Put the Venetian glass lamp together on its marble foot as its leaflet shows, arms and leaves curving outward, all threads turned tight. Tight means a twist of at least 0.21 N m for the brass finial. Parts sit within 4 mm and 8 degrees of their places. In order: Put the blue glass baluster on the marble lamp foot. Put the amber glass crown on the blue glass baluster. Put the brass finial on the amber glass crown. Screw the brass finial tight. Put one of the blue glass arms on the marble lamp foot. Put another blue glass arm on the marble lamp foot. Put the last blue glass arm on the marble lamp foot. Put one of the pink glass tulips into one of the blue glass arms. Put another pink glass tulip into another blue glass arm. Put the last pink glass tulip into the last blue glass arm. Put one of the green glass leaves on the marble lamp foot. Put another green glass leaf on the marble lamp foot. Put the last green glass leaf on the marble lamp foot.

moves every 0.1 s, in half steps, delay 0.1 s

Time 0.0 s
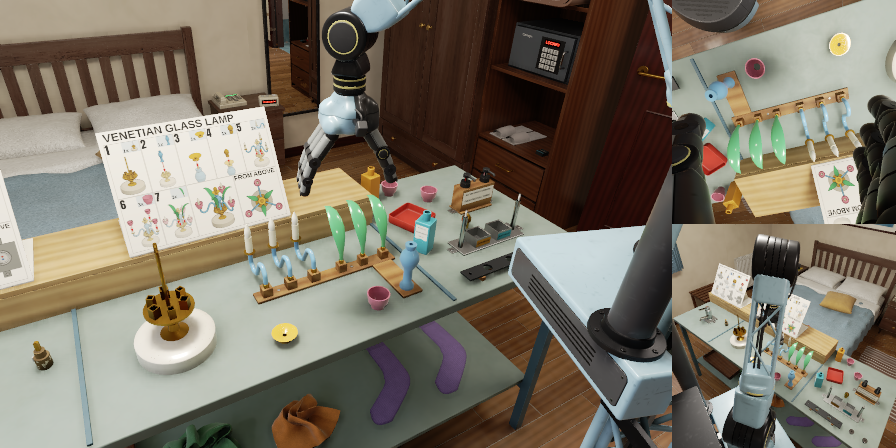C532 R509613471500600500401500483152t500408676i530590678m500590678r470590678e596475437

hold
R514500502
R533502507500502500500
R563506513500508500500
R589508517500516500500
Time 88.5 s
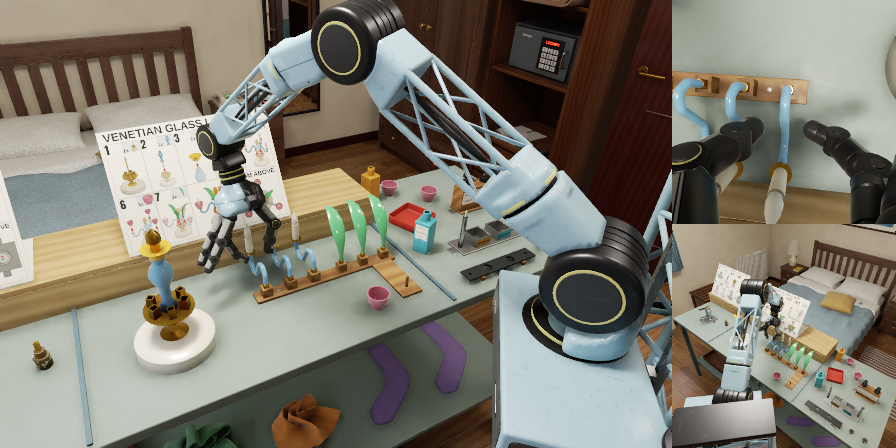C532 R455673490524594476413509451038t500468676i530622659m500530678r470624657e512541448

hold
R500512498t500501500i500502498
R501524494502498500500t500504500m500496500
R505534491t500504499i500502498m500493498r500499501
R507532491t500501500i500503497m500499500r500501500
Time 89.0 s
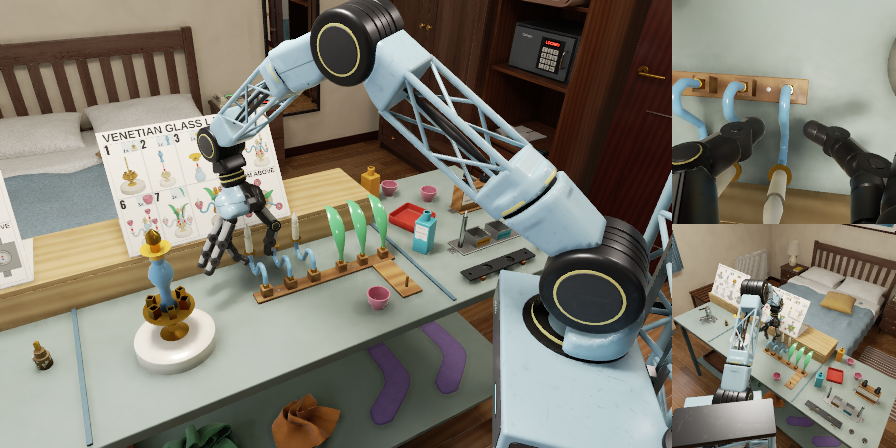C532 R455675490524594476414510451036t500469676i530621660m500529678r470624657e511542448

R505520495t500501500m500499500
Rt500506498i500502499m500492498r500496503
Rt500501500i500504496m500500501r500499500
Rt500503500i500503497m500497500r500499500
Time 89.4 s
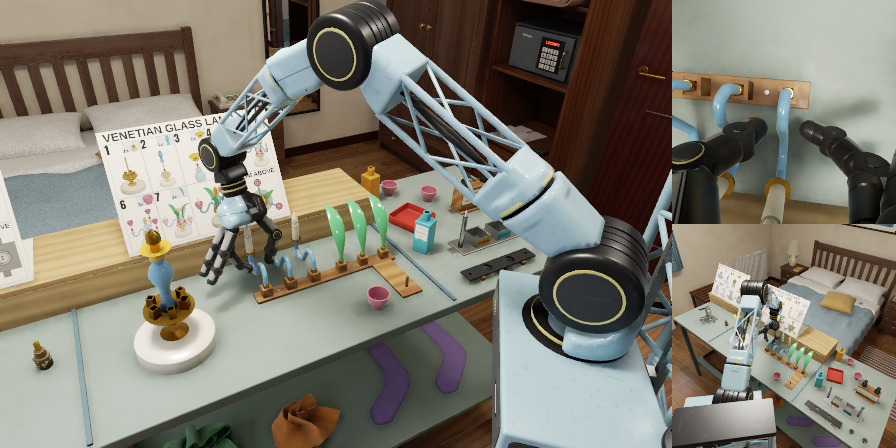C532 R456680489524594477414510450028t500472675i530621660m500524677r470624658e510543448

R502500500t500499501m500502501r500503498
Rt500503501i500501499m500497501
R502500498498502500500t500504501m500496501
hold
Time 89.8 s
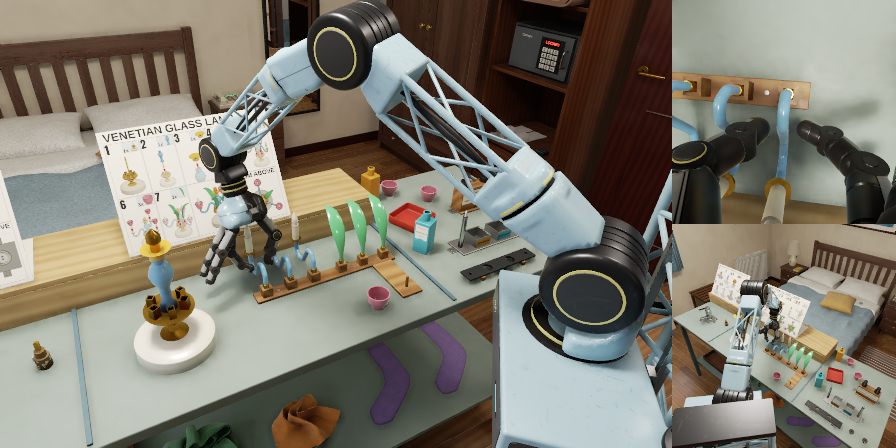C532 R456680489524594477414510450025t500474676i530624657m500523678r470626656e510543448

Rt500505500m500494500
Rt500506500m500494500
Rt500506500m500494500
Rt500506500m500494500
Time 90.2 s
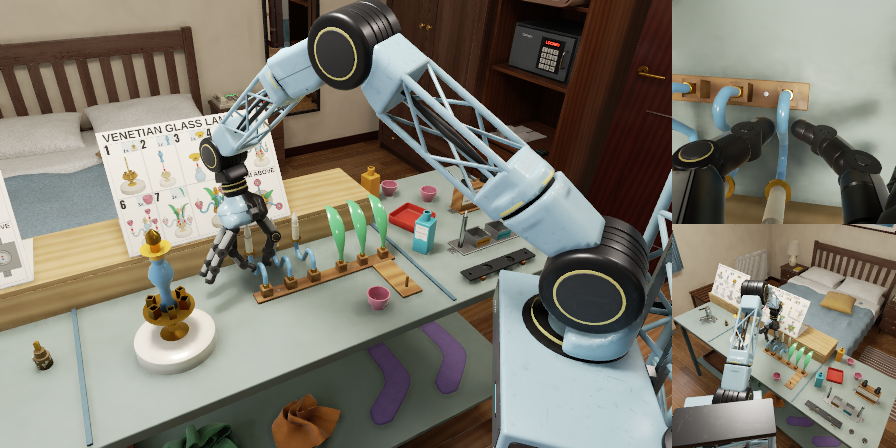C532 R456680489524594476413509451015t500479676i530624657m500517679r470625657e511543448

Rt500501500m500497500
Rt500508496i500498502m500487494r500498502
Rt500515493i500493506m500476488r500495505
Rt500521489i500493506m500468482r500491508
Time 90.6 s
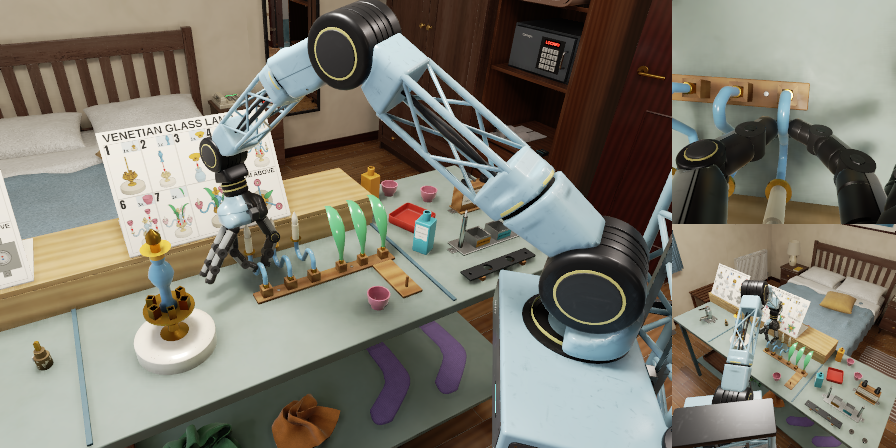C532 R456680489524594476413509451007t500482676i530623658m500513678r470624658e511543448

Rt500520490i500492506m500469483r500491507
R500496500t500520491i500492506r500492506e497498492
R500480500i500492506r500492506
R500460500i500492505r500492505
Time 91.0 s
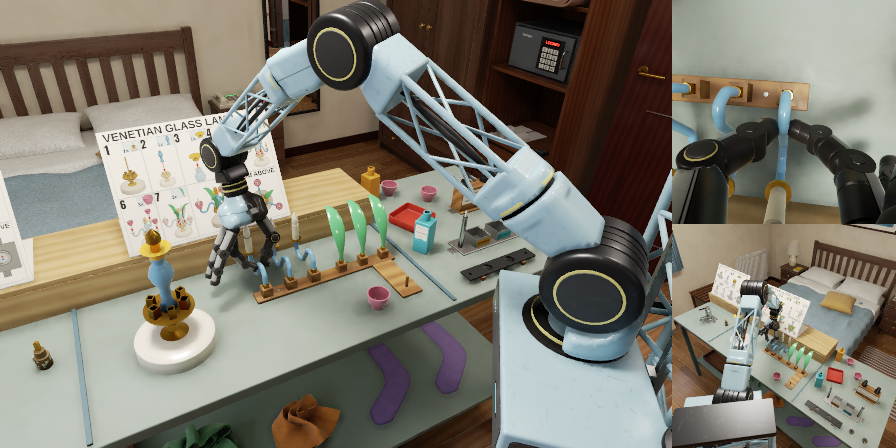C532 R456679488524594475413509451005t500484675i530613666m500513678r470613666e510543448

R500446500i500492505r500493505
R493440495i500492505
R469436482502500502500i500492505r500496502
R445432470503498504500i500493504r500501499
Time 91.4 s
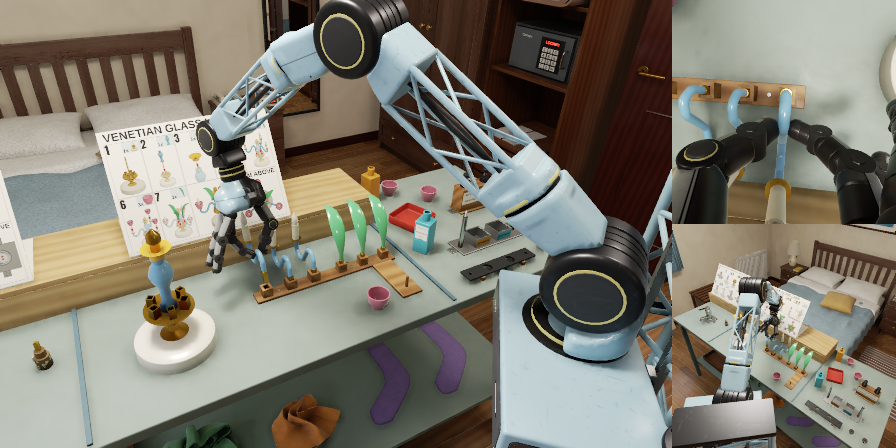C532 R455668488524594476413509451005t500484675i530604672m500512678r470606671e513538446

R423432457503498504500i500496502r500501499
R410436452503500506500r500498501
R403440447505500507500
R403442445505500507500i500498500r500496502
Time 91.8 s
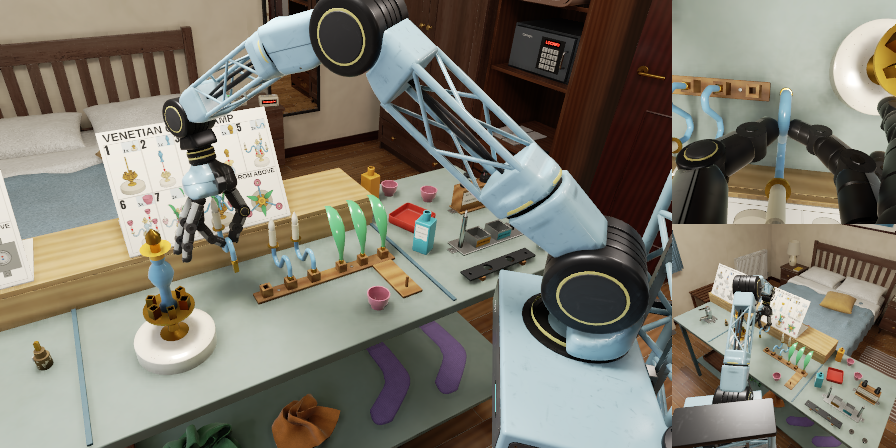C532 R441656480521595478413507451005t500484675i530598675m500513678r470605672e512535439

R401444446503500508500
R403450447503500508500i500497501r500497501
R412460454503500508500r500497501
R425470456503500506500r500496502
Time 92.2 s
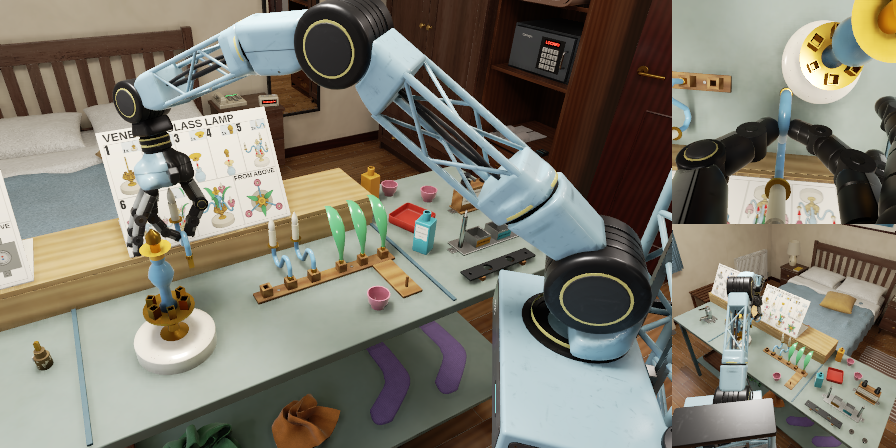C532 R420644469516597481413505451005t500484675i530596676m500512678r470601674e506538433

R441490468503500504500r500496502
R456506476
R478522487
R491526495
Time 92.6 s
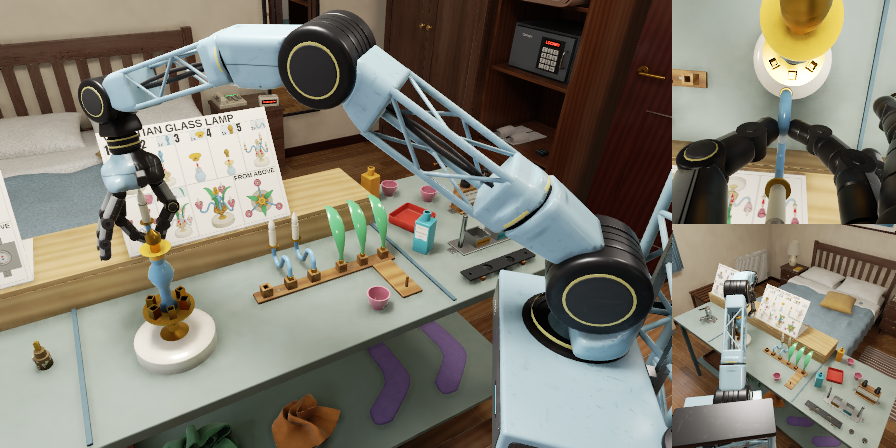C532 R406642461514598483413504451005t500484675i530595676m500513678r470596676e500544430

R500520500
R500508500500500502500
Re499496492
hold
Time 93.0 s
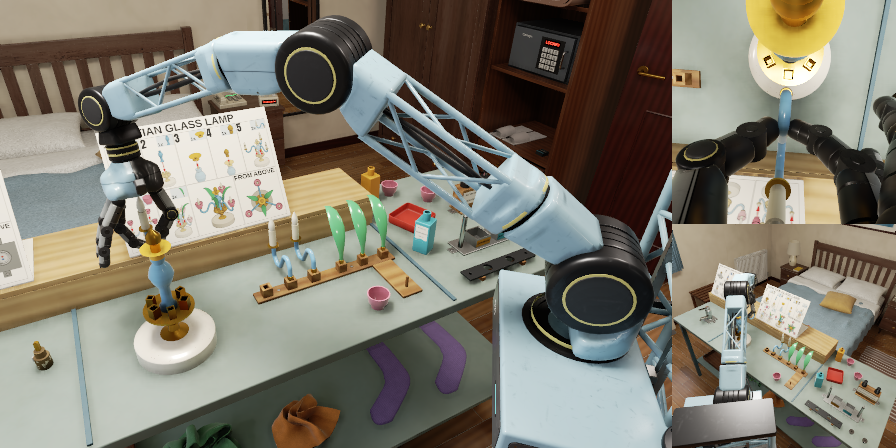C532 R406645461513598483413503451005t500484675i530595676m500513678r470596676e499546430

hold
R505500495
R508502487498498500500
R509502478496498499500
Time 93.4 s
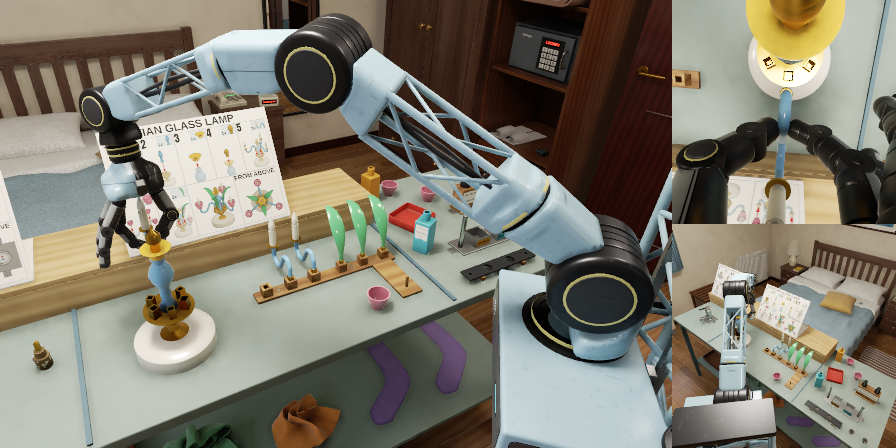C532 R406646461513598483413503451005t500484675i530595676m500513678r470596676e499545429

R509504480
R510504484498500498500
R506502487
R503504493
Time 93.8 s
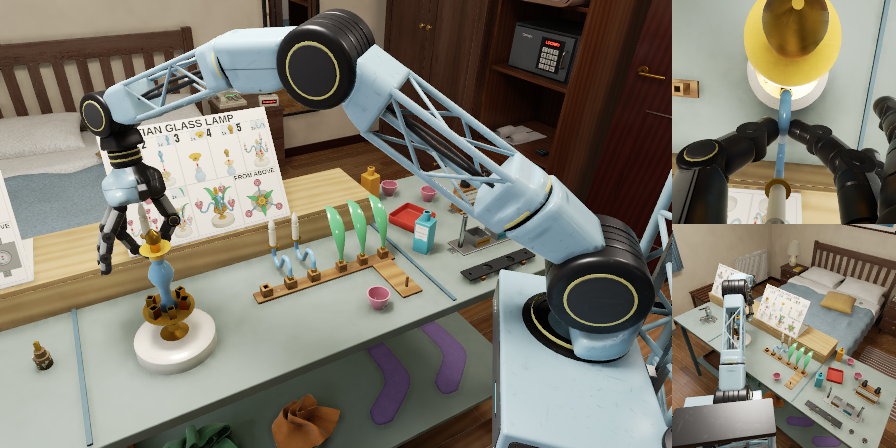C532 R408647456514597480413502450005t500484675i530595676m500513678r470596676e500543428

R502510498
R500512502
R500510502
hold
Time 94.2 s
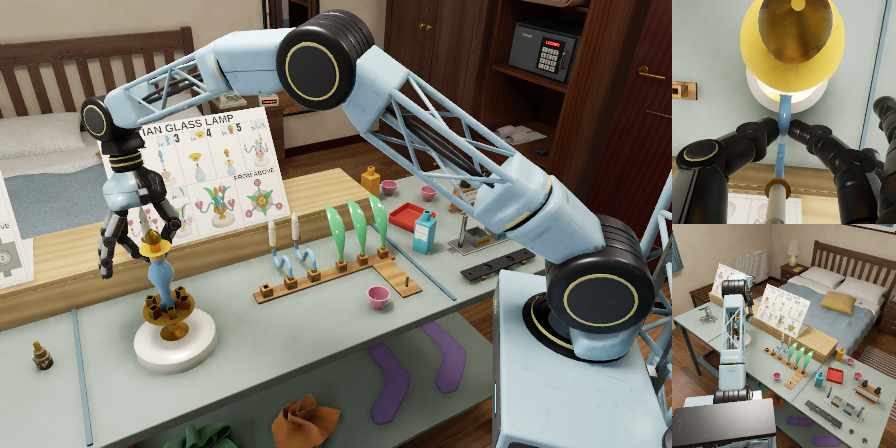C532 R408649456514597480413502450005t500484675i530595676m500513678r470596676e500544427

hold
hold
R500500500
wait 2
R500510500m500468482r500499500
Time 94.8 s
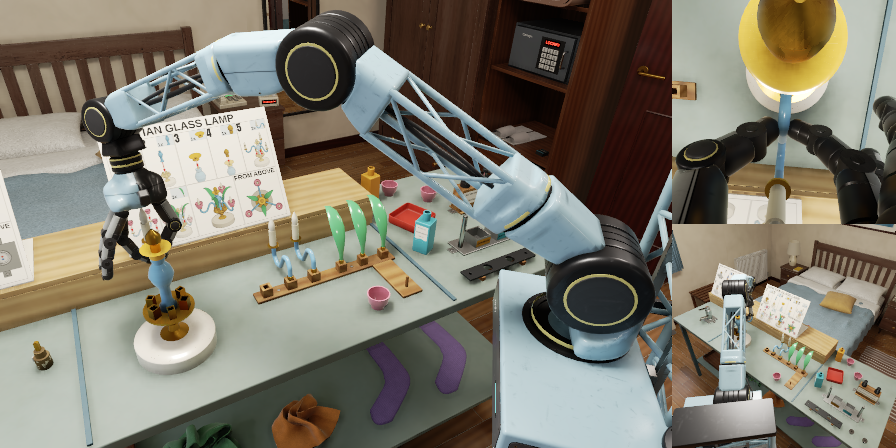C532 R409649456514597480413502450005t500484675i530595676m500513678r470596676e500544428

R500520500
R500524500
R500520500
R500512500
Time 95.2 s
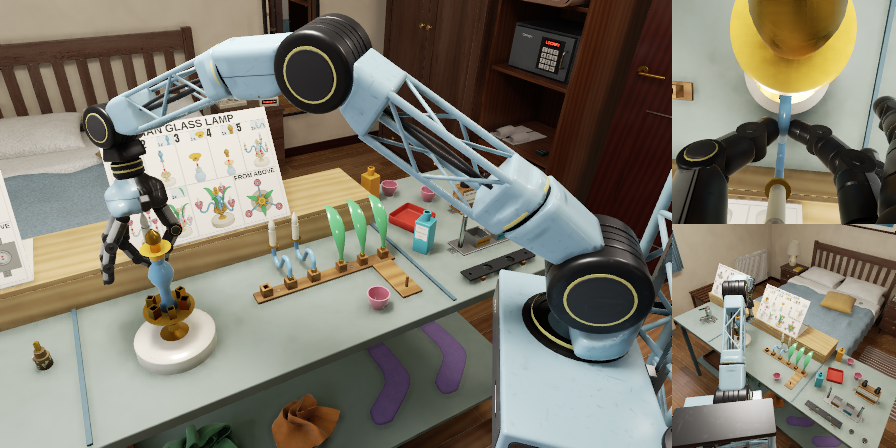C532 R408653456514597480413502450005t500484675i530595676m500512678r470595676e499545428

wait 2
Rt500515494m500475488
Rt500505498m500491496
Rt500499500m500500501
Rm500501500
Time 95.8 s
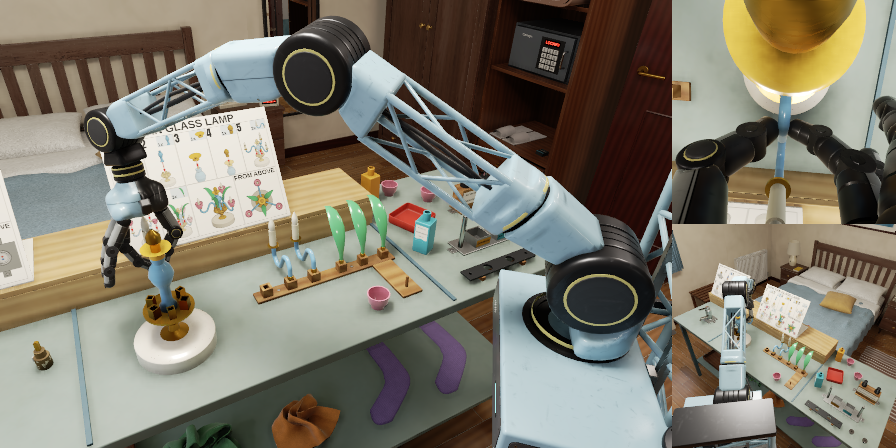C532 R408654456514597480413502450007t500483675i530595676m500513678r470595676e499546428

Rt500499500
Rm500500499
R500500498t500497500m500502499
Rt500493500i500510495m500508499r500510495
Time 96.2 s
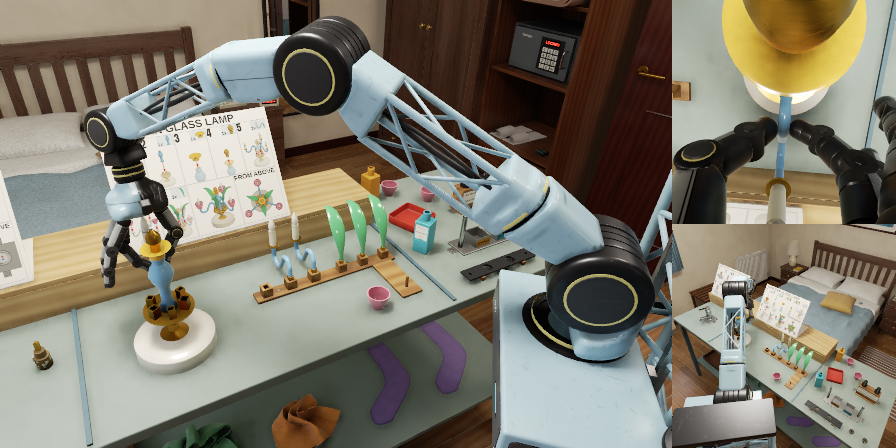C532 R408654456514597480413502450010t500481676i530595676m500515678r470595676e499546428

Rt500489500i500519489m500511500r500519489
Rt500493500i500520488m500508500r500520488
Rt500497500i500518488m500503500r500518488
R500496502t500499500i500511492m500501500r500511492
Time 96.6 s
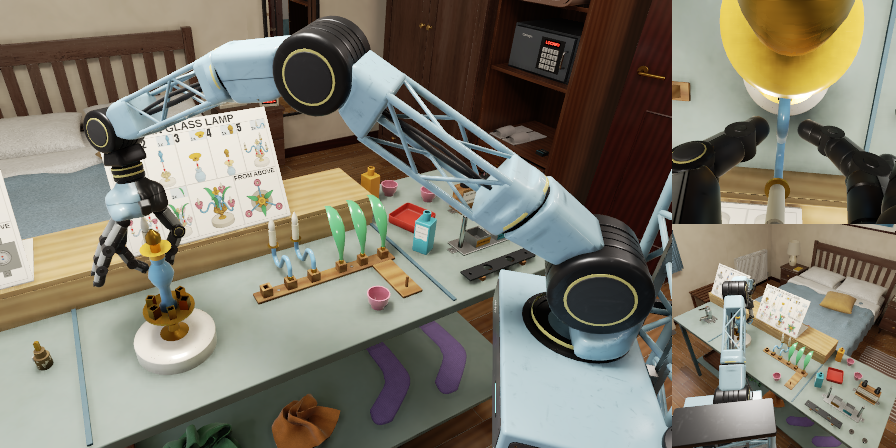C532 R408654456514597480413502450029t500473676i530614666m500525678r470614665e499546428

R499478504i500508494r500507494
R495456509
R494430515r500503497
R499416524500500498500i500501499
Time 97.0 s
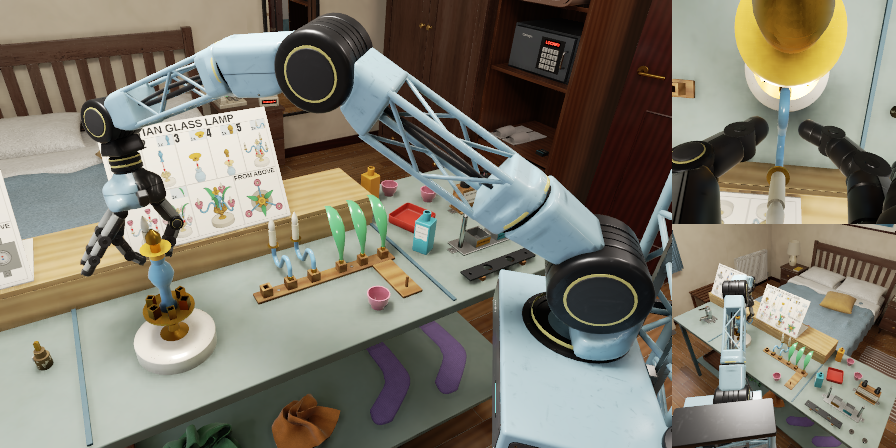C532 R408648457514597480413502450029t500472676i530624658m500525678r470623658e499545428

R520404540
R546404552497500496500
R574422566
R594454577497502494500
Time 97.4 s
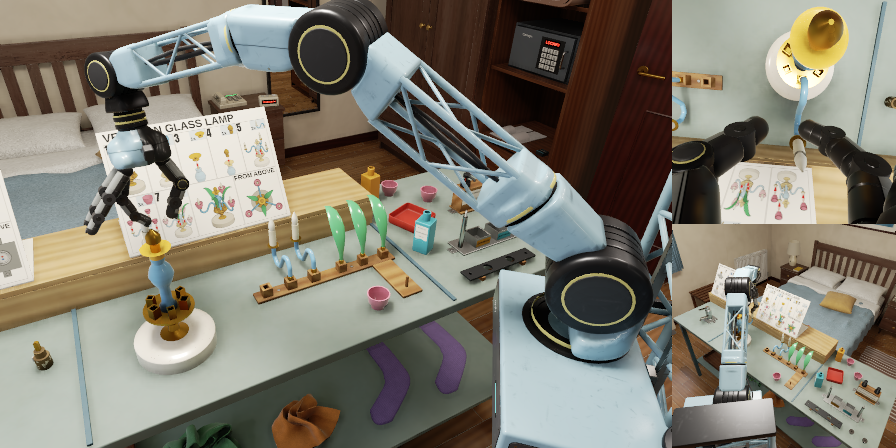C532 R414629466515597480414503450029t500472676i530624657m500525678r470625657e504539431

R605490580497502492500
R606516578e542468524
R606540574499500494500e536476523
R601556568499500494500e528486526
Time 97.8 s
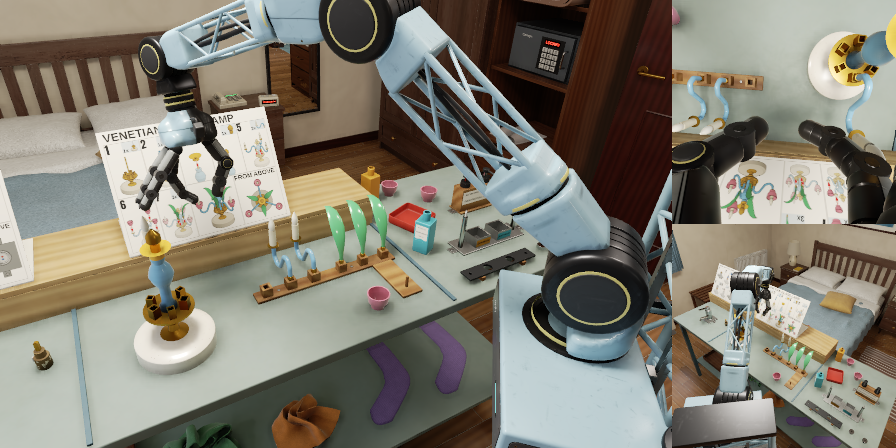C532 R432627480518596478413505451029t500472676i530625657m500525678r470625657e515530436

R596576563499500494500
R589588556499500494500
R581598545499500494500
R572604534499500494500
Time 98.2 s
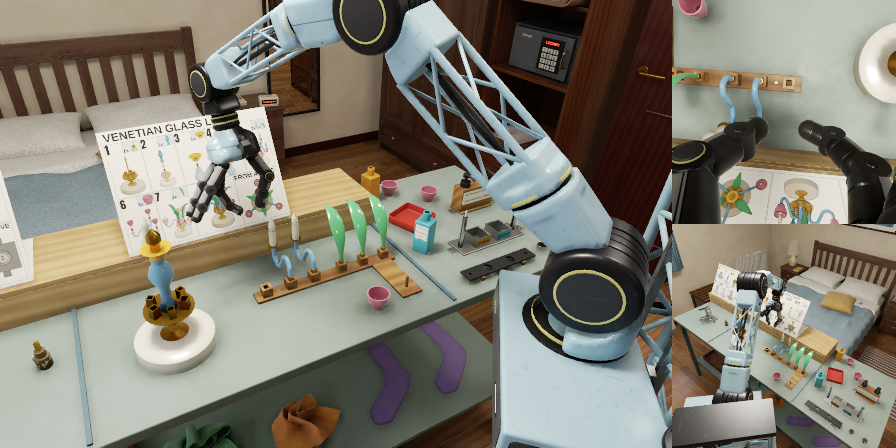C532 R453642494521595477413507451029t500472676i530625657m500525678r470625657e520528443

R560606522499500496500
R548600511500500498500
R535584501
R521566493
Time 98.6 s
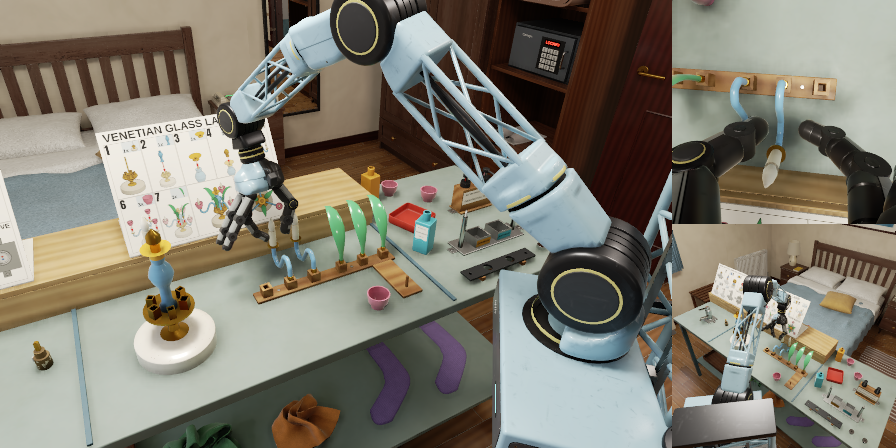C532 R466663499524594476413509451029t500472676i530625657m500525678r470625657e519534450

R515550490
R512542488
R509536491e488512498
R507530493500500500500
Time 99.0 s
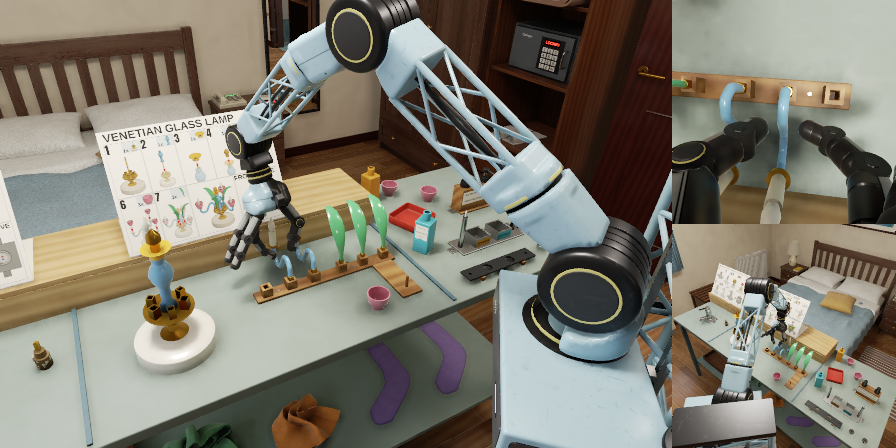C532 R470677497524594476414509451029t500472676i530625657m500525678r470625657e518537452

R505518495
hold
hold
hold
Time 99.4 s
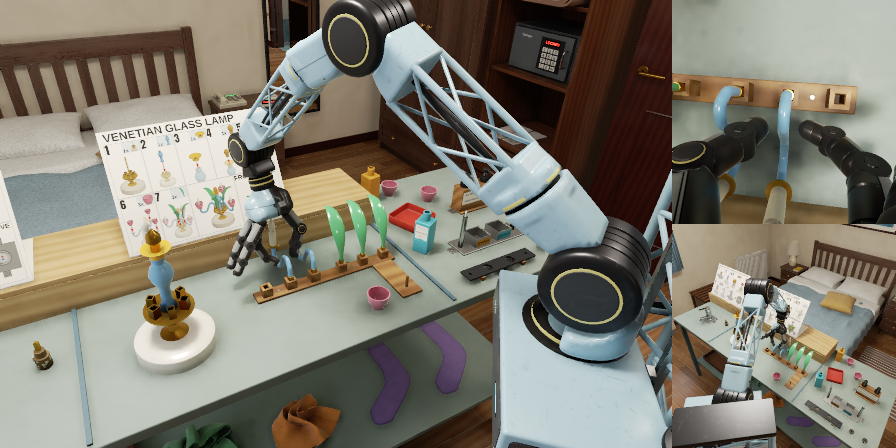C532 R471680496524594476414509451029t500472676i530625657m500525678r470625657e516539451

Rt500501500m500499500
R498500500t500505500m500495500
hold
Rt500505500m500495500
Rt500505500m500495500
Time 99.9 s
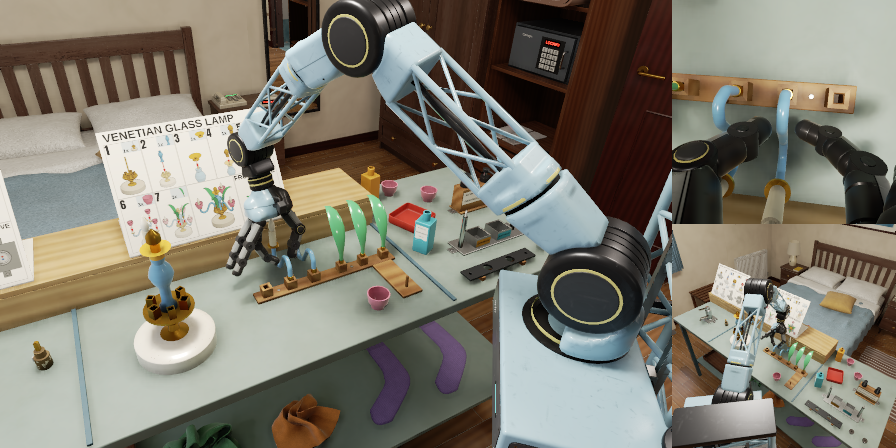C532 R470680496524594476414509451023t500475676i530625657m500522678r470625657e516539451

Rt500505500m500495500
Rt500504500m500495500
Rt500505500m500495500
Rt500499500m500495500
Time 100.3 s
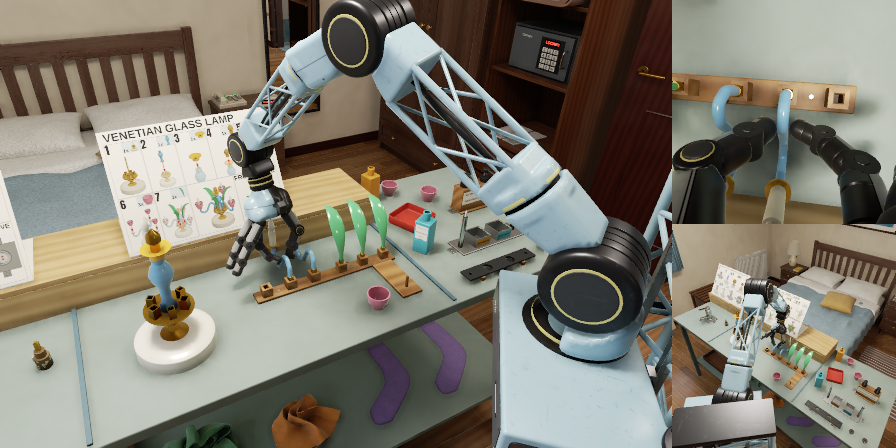C532 R471680496524594476414509451011t500481676i530625657m500515678r470625657e516539451

Rt500501500m500499500
Rt500508497i500497502m500489495r500497503
Rt500516493i500493506m500479489r500494505
R500496500t500521490i500493506m500471484r500493506
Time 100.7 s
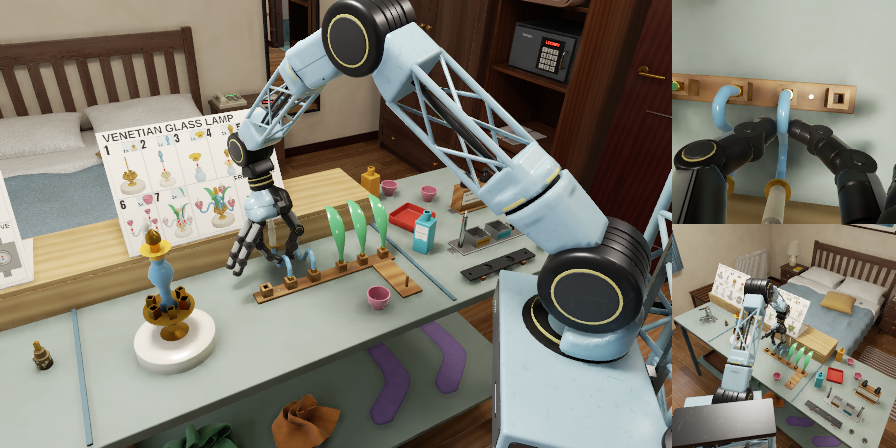C532 R470680496524594476414509451007t500482676i530622659m500513678r470623658e516539451

R500478500i500492506r500492506
R500458498i500492506m500471485r500492506
R499444496502502500500t500519492i500492506r500492506
R494438489504508499500i500492505r500492505
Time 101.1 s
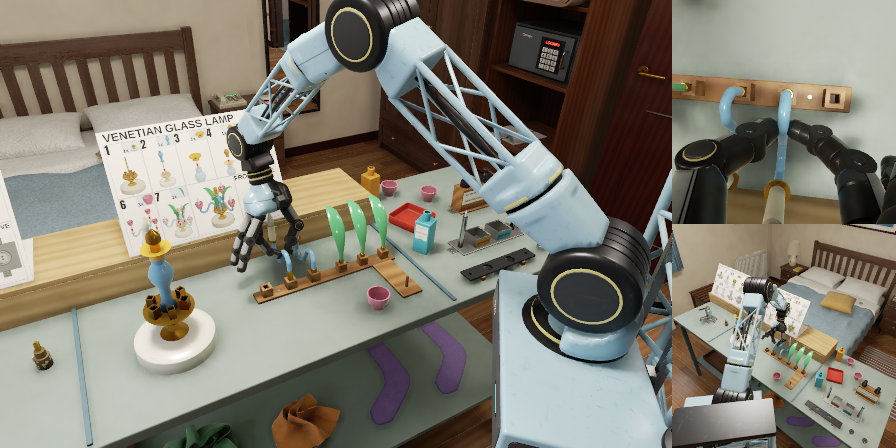C532 R470674496524594476414509451005t500483675i530613666m500512677r470614666e517536450

R483438468510528499500i500492505r500492505
R474438447516552500500i500492505r500492505
R468444432520570499500i500492504r500492505
R465450428520580501500r500491504
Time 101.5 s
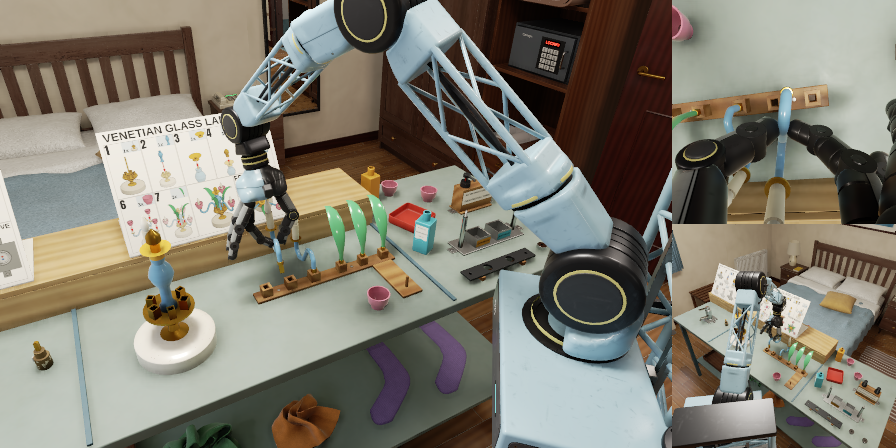C532 R466662488518596479404513476005t500484675i530603673m500512677r470604672e521527441

R463456429519582503500
R465458428517584504500i500495502r500495502
R465460428513582504500e516458413
R465462428511582506500
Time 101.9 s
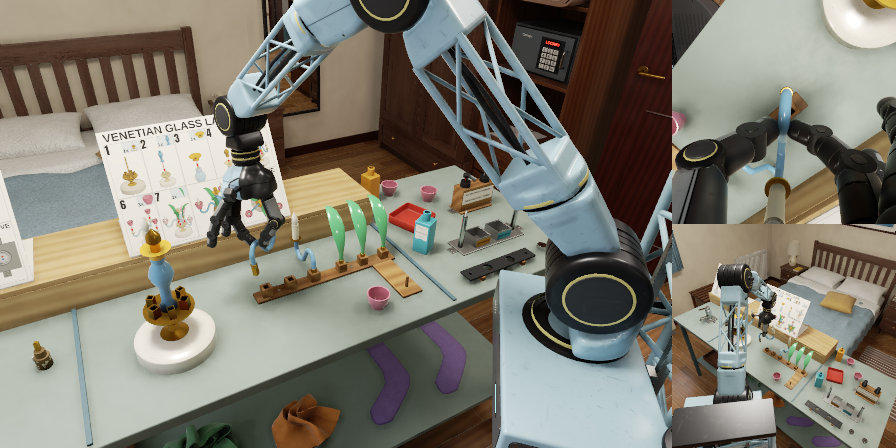C532 R460654475507599484405511530005t500484675i530597675m500512677r470596675e524516424

R463464429509580509500
R466466430505580509500
R466468430501580510500
R465470428499578510500
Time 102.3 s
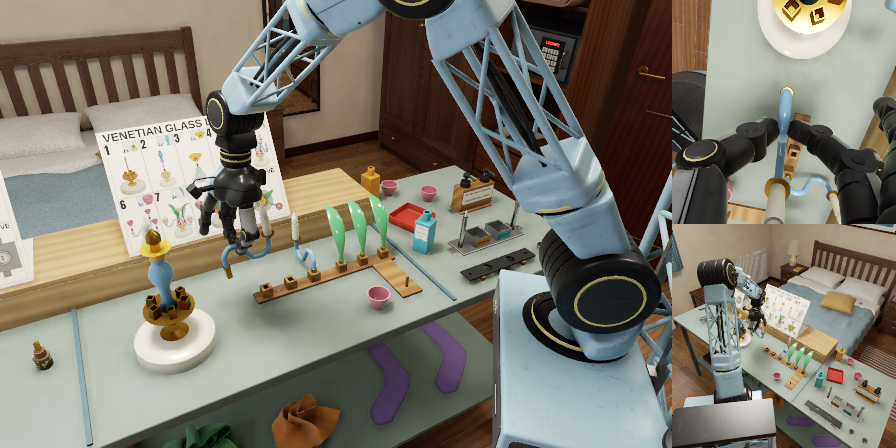C532 R452646461493599491438503578005t500484675i530594676m500512677r470595676e528509408

R465472426498576512500
R465480428498566512500
R469494440497546508500
R478510457497526505500
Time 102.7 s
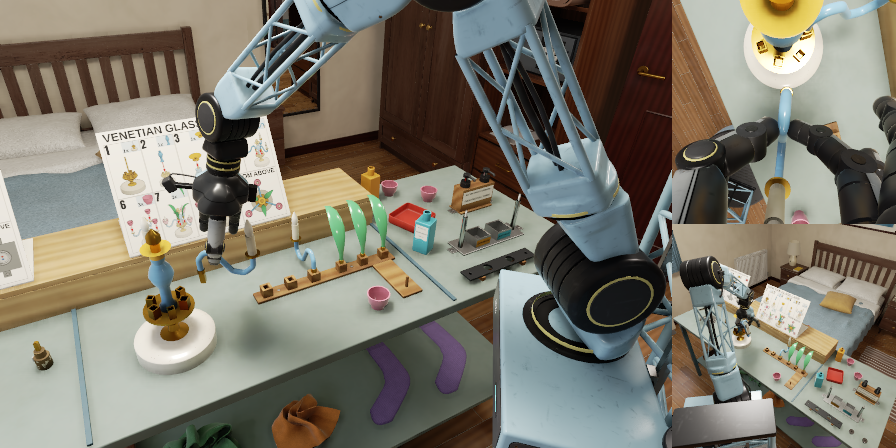C532 R443641444480598497492501600005t500484675i530594676m500512677r470595676e534505394

R487524480
R497526494
R500516500500500500500
hold
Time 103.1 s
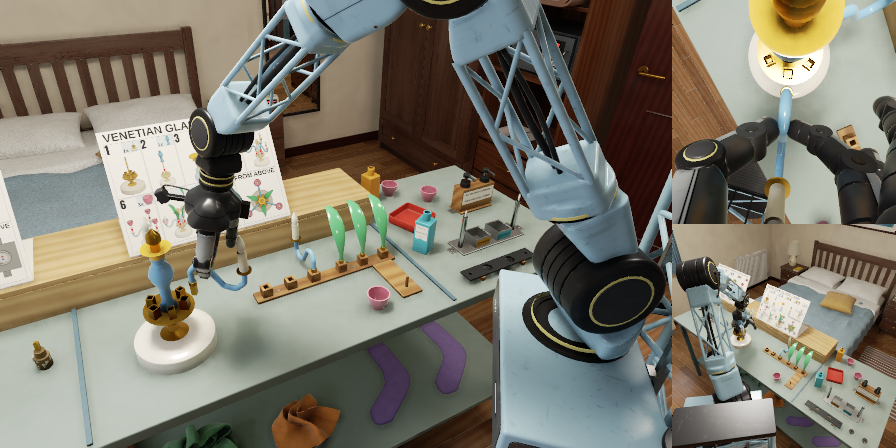C532 R441645440479598498499502600005t500484675i530594676m500512677r470595676e532506391

hold
R502500500
R498500500
R490502499500500502500
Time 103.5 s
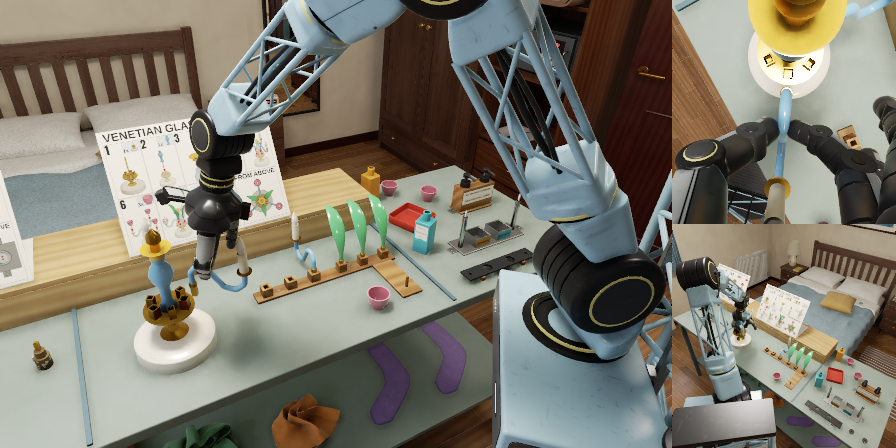C532 R441645440479598498499502600005t500484675i530594676m500512677r470595676e531506391

R482504501498500502500
R478506503498500502500
R478504503499500504500
R482502501
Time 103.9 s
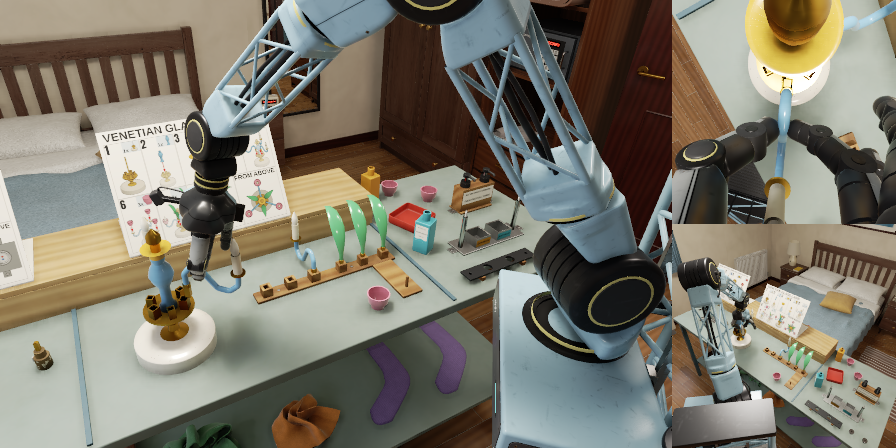C532 R437646440477597497499503600005t500484675i530594676m500512677r470595676e529507392

R490502501498500502500
R496506501
R500510500
R500510500
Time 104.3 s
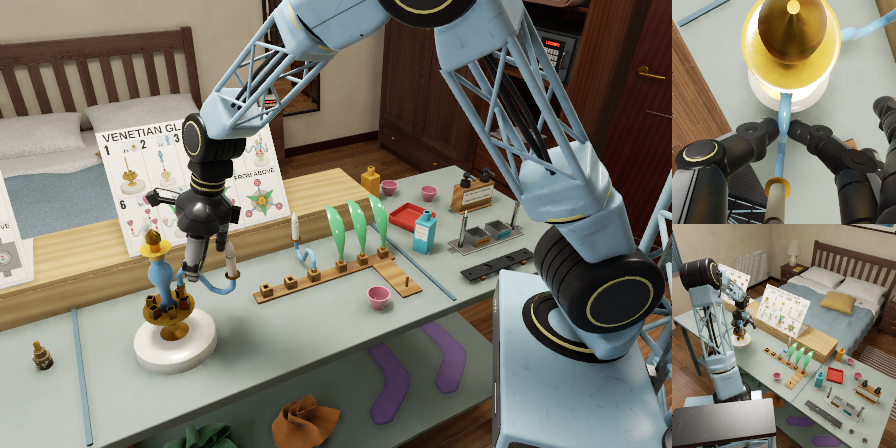C532 R435647440476597496499504600005t500484675i530594676m500512677r470595676e528508393

R500510500
hold
hold
hold
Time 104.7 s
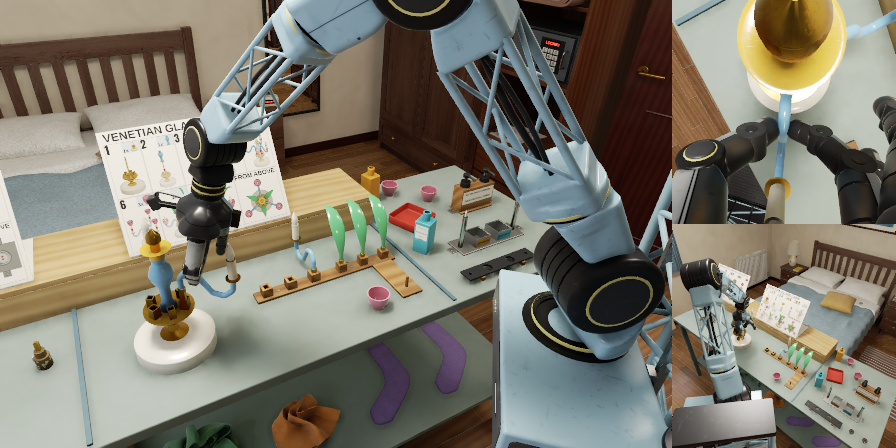C532 R435649440476597496499504600005t500484675i530594676m500512677r470595676e527509393

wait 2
R500508500
R502520500e490510497
R502524502e488510498
R500520500
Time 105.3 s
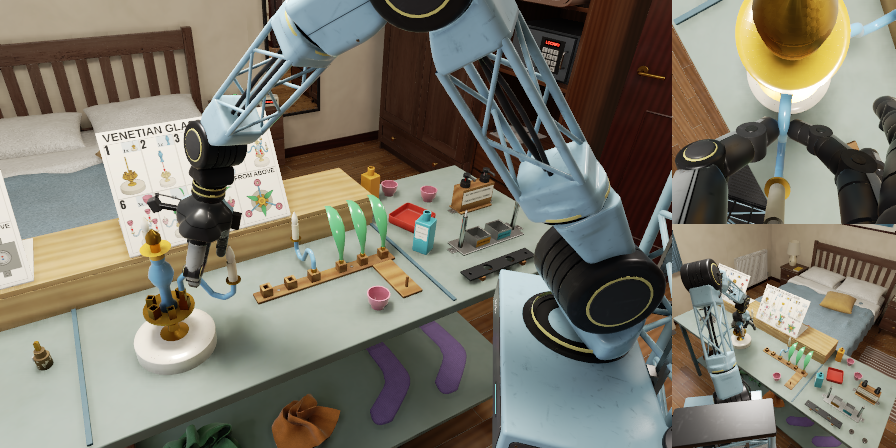C532 R435650440476597496499504600005t500484675i530594676m500512677r470595676e526510393

R500510500
hold
hold
R500500500t500514494m500477489
Rt500505498m500492497
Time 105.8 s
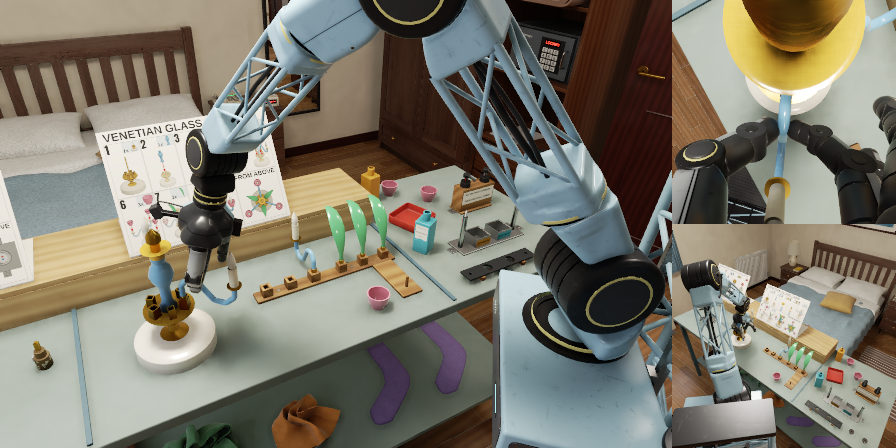C532 R435654440476597496499504600005t500484675i530594676m500512677r470595676e524511394

Rt500499500m500500501
Rm500501500
Rt500499500
Rm500500499
Rt500497500m500502499
